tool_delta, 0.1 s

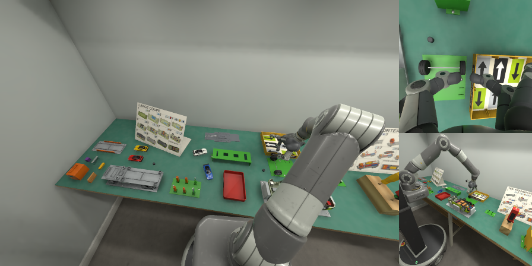R 522 721 532, -19 97 15, 15 -12 98, 16, tips 0 -21 158, 30 124 157, 0 19 160, -30 125 157. Base. Camera 812, 0 71 70, 100 0 0

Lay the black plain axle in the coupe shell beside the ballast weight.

R499500503500500500501t500500500i500499500m500499500r500500500 B500500500
